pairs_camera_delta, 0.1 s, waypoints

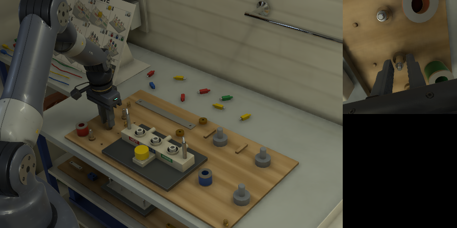R -200 24 1686, 7 81 58, -73 -36 58, 23. Base. Camera 1768, -7 -82 -57

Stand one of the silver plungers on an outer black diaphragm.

position x=+0 y=+0 z=+0 rotation rx=-0.5 ry=-0.1 rz=+0.1 grip=-14 | base forward=+0 left=+0 turn_left=+0.0
